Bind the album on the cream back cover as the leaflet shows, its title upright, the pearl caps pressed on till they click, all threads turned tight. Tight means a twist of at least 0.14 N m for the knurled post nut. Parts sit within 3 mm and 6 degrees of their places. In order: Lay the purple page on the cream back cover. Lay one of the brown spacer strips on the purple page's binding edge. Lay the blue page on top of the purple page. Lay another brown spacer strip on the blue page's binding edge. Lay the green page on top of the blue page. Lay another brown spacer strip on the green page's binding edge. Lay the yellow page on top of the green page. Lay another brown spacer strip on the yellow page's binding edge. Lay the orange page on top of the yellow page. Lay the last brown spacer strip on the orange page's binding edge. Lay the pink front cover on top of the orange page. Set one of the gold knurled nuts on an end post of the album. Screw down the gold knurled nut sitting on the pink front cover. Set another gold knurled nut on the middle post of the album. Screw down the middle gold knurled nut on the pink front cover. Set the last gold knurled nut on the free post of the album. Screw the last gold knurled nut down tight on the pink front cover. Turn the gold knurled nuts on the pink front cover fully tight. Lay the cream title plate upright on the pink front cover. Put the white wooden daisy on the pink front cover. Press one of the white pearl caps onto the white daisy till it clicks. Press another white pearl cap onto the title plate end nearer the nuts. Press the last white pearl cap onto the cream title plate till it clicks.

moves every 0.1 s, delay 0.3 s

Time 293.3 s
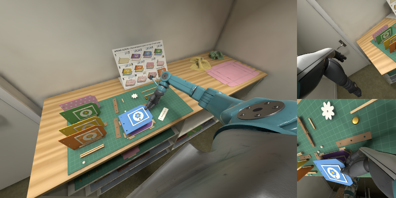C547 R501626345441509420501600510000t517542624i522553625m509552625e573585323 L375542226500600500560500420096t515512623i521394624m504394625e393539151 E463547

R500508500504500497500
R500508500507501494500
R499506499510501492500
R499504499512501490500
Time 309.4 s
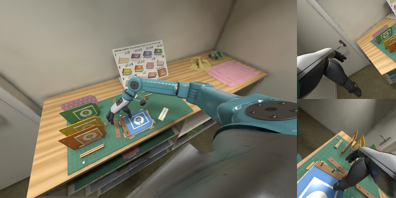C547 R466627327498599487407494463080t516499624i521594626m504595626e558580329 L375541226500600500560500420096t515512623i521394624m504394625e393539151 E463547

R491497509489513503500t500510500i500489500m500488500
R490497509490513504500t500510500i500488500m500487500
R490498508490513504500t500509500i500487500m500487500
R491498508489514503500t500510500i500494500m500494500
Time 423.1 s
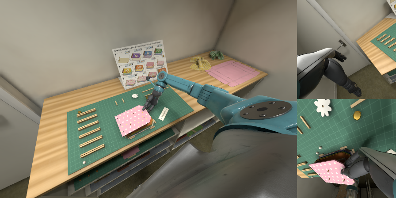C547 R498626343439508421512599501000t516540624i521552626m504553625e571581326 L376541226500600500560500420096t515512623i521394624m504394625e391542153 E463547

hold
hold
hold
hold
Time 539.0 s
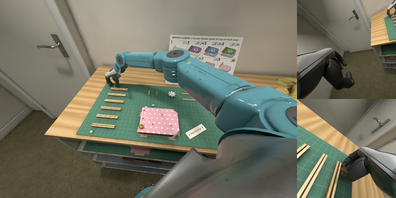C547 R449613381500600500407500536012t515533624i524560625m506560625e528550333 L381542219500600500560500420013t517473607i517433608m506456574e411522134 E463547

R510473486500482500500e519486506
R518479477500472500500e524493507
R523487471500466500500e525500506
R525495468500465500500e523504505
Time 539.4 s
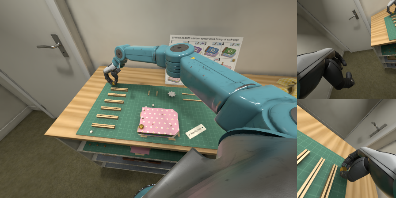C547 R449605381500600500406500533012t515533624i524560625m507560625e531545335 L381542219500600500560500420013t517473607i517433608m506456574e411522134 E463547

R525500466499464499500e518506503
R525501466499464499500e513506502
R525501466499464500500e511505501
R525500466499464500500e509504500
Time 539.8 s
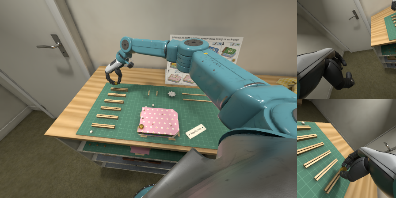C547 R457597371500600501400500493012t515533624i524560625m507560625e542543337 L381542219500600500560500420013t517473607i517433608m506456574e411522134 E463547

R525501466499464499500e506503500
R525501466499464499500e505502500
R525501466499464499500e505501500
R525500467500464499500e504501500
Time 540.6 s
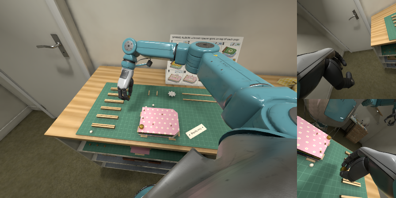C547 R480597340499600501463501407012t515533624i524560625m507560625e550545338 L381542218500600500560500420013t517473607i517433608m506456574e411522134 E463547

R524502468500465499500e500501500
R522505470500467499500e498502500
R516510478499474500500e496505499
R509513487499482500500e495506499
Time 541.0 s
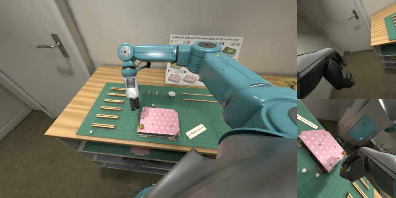C547 R491597326499600500514500401012t515533624i524560625m507560625e552545338 L381542219500600500560500420013t517473607i517433608m506456574e411522134 E463547

R504509494500490499500 L500500500
hold
R500500500
R500500500
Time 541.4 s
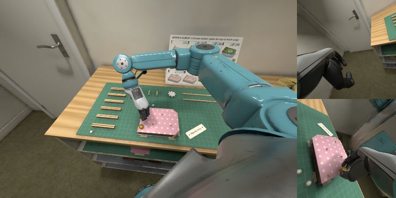C547 R497601317499600500550500414012t515533624i524560625m507560625e551547338 L381542219500600500560500420013t517473607i517433608m506456574e411522134 E463547

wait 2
R499500500
R497500499 B500500497
R495500499500499500500 B500500494
R493500499500498501500 B500500491
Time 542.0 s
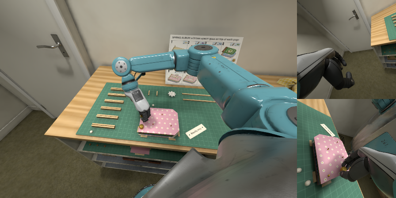C547 R498602316500600500553500415012t515533624i524560625m507560625e550547338 L381542219500600500560500420013t517473607i517433608m506456574e411522134 E463547

R491500498500497501500 B500499489
R488500497500497500500 B499499487
R486500497500497500500 B499499484
R485499496500496500500 B499499482
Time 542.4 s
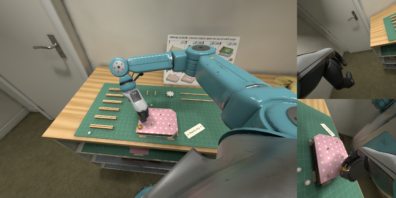C547 R496602316500600500554500416012t515533624i524560625m507560625e548547338 L381542219500600500560500420013t517473607i517433608m506456574e411522134 E463547

R484500496500496500500 B500499481
R483500496500496500500 B500499479
R482500495500495500500 B499499478
R482500494500495500500 B499499478
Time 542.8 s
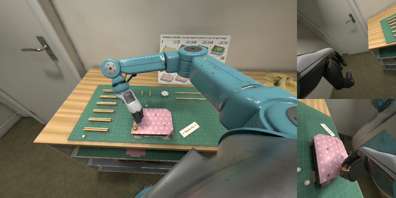C547 R489602314500600500559500419012t515533624i524560625m507560625e541548337 L381542219500600500560500420013t517473607i517433608m506456574e411522133 E463547

R482500493500496500500e479497494 B499499478
R482500494500496500500 B499499478
R483500494500495500500 B499499479
R484500493500495501500 B499499480
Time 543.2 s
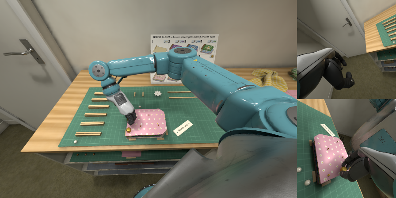C547 R482602312500600500564500424012t515533624i524560625m507560625e531549335 L381542219500600500560500420013t517473607i517433608m506456574e411522133 E463547

R485500493500496501500 B500499481
R486500494500497500500 B500499483
R488500495500497500500 B499499485
R490500496501497500500 B499499488
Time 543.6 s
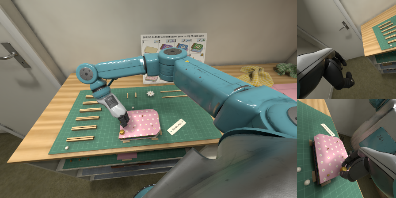C547 R474602309500600500569500428012t515533624i524560625m507560625e523548332 L381542219500600500560500420013t517473607i517433608m506456574e411522133 E463547

R493499496 B500499490
R494500497500499500500 B500500493
R496500499 B500500495
hold
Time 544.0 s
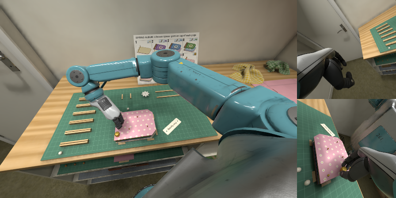C547 R470602307500600500573500431012t515533624i524560625m507560625e518548329 L381542219500600500560500420013t517473607i517433608m506456574e411522134 E463547

hold
hold
hold
R501502500
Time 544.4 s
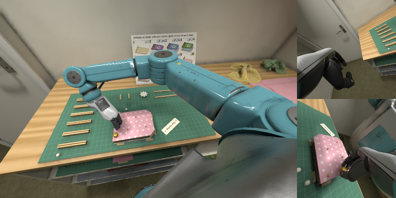C547 R468602307500600500573500431012t515533624i524560625m507560625e516548328 L381542219500600500560500420013t517473607i517433608m506456574e411522134 E463547

R501505501e501497501
R501506500e500495500
R500505500e499496500
Re500498500
hold
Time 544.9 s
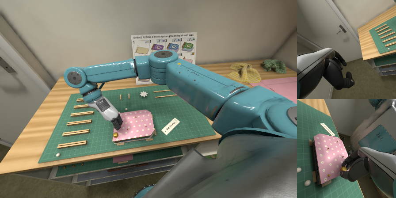C547 R469603307500600500573500432012t515533624i524560625m507560625e517548328 L381542219500600500560500420013t517473607i517433608m506456574e411522134 E463547

hold
hold
hold
R500501500500508500500t500514496i499492498m499494498
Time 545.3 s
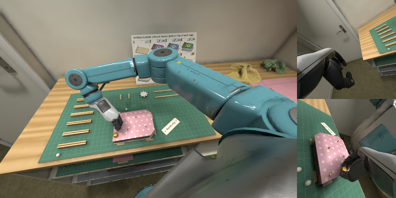C547 R469604307500600500573500431012t515533624i524560625m507560625e516547328 L381542219500600500560500420013t517473607i517433608m506456574e411522134 E463547

R500501500500518500500
R500501500500533500500t501515496
R500501500500546500500e535502515
R500501500499553501500
R500500500499555501500e549501515
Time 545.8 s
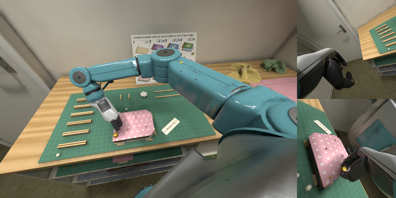C547 R469604307500600500559500419011t514533624i524559625m506559625e519547329 L381542219500600500560500420013t517473607i517433608m506456574e411522134 E463547

R500501500499555500500
R500501500499554500500e547493509
R500501500499552501500
R500501500500549501500
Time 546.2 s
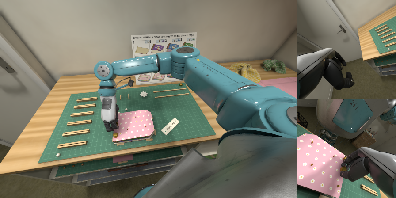C547 R469605307500600501486501401011t514533624i525560625m506559625e535549335 L381542219500600500560500420013t517473607i517433608m506456574e411522134 E463547

R500500500500544500500t504515495i498492497
R500500500500540500500
R500501500499538501500
R500501500499539501500
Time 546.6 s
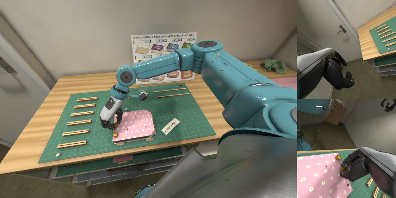C547 R469604307500600501423501437011t514533624i525559625m506559625e553544338 L381542219500600500560500420013t517473607i517433608m506456574e411522134 E463547

R500500500499540500500
R499500500500542500500
R499500500500547500500
R499500500500552500500
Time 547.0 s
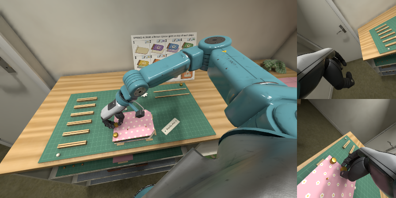C547 R469605307500600500402500481011t514533624i524560625m506559625e558541338 L381542219500600500560500420013t517473607i517433608m506456574e411522134 E463547

R499500500500555500500e453515495
R499500500500555500500
R499500500500555500500e442506487
R499501500500555499500e442489485
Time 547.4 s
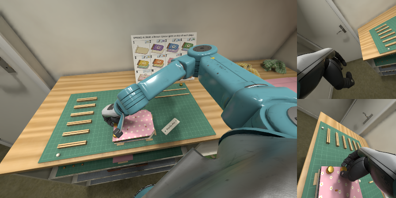C547 R469605307500600499417501556011t514533624i524560625m506559625e551548338 L381542219500600500560500420013t517473607i517433608m506456574e411522134 E463547

R499500500501555498500e444474482
R500500500501550498500e454471481
R500500501501531499500
Re491493495
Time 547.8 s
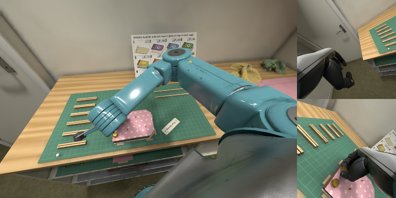C547 R469604306499600498482501598011t514533624i524559625m506559625e529549333 L381542218500600500560500420013t517473607i517433608m506456574e411522134 E463547

hold
hold
R500499500500498499500t503510497i498494498m500496498
R500499500500491499500t501503499i499498499m500499499e502490501
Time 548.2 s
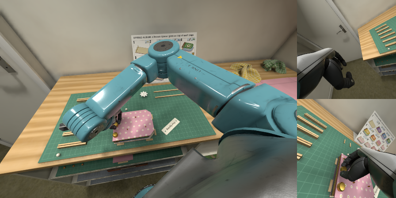C547 R469605307499600500519500598011t515533624i524560625m506559625e517542328 L381542219500600500560500420013t517473607i517433608m506456574e411522134 E463547

R500499500500473500500t500499500i500501500m500501500
R500498500500455500500t499499500m500502500e529481513
R500498500500447500500t499498500i500501500m500502500
R501499500500445500500t499498500i500502500m500502500e547485515
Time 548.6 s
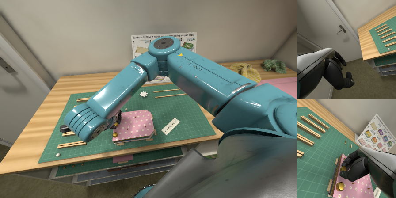C547 R469604307500600500509500600013t515532624i524561625m505559625e517540329 L381542219500600500560500420013t517473607i517433608m506456574e411522134 E463547

R501500500500444500500t500498500i500503500m500502500
R500500500500444500500t500499500m500502500e554490510
R500500500499444500500
R501500500499447500500e534482500
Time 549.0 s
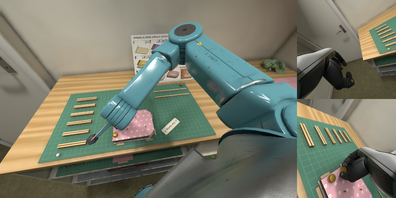C547 R469604307500600500436500577018t515530624i524563625m505562625e532533335 L381542219500600500560500420013t517473607i517433608m506456574e411522134 E463547

R500499501499459501500
R499499501499471501500m501500500
R500500500500477500500
R500500500500479500500
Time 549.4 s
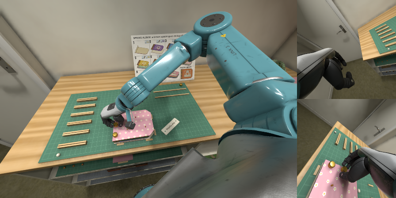C547 R469605307501600500400501509020t515529624i524564625m505564625e551527337 L381542219500600500560500420013t517473607i517433608m506456574e411522134 E463547

R499500501500480500500e490484495 Le500501500
R499500502500479500500e499504502
R499500501500477500500e508528508
R500500500500476500500e511539510
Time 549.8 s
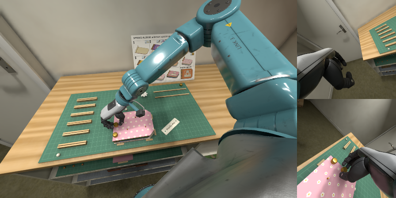C547 R469604307500600500403500475020t515529624i524564625m506564625e550519335 L381542219500600500560500420013t517473607i517433608m506456574e411522134 E463547

R501500500500476500500e506538507
R501500500500473500500
R500500500500463500500
R500501500501453500500
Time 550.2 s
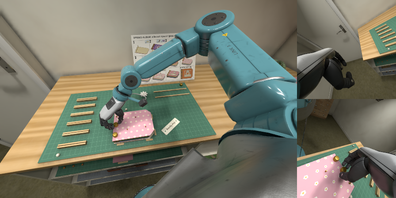C547 R469604307500600500416500445020t515529624i524564625m506564625e551527337 L381542218500600500560500420013t517473607i517433608m506456574e411522134 E463547

R499501500500447500500
R499501500500444500500e453511491
R500500499501444500500
R500500499501444500500e451501484
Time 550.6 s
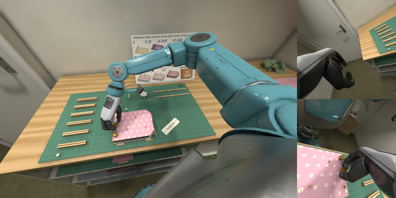C547 R469604307500600500461500408020t515529624i524564625m506564625e546539338 L381542219500600500560500420013t517473607i517433608m506456574e411522134 E463547

R500501500502444499500e452494481
R499500501502448499500
R499500500502467500500
R500500500501487500500
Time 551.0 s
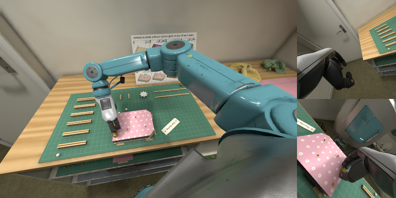C547 R469604307499600498541499409021t515528624i524564625m506564625e526543333 L381542219500600500560500420013t517473607i517433608m506456574e411522134 E463547

Rt500501500
hold
Ri499497500m500497500
R500501501501501500500i499495500m500495500
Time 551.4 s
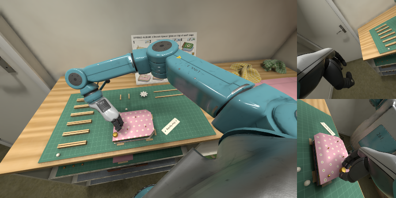C547 R469604306500600499573499432021t515528624i524564625m506564625e516541328 L381542218500600500560500420013t517473607i517433608m506456574e411522134 E463547

R500501501501502500500i500495500m500495500
R500501500500503500500i500495500m500495500
R500500500500504500500i500495500m500499500
R500500500500507500500t500502500i500499500m500499500e504497502
R500500500500514500500t501508498i499497498m500497498
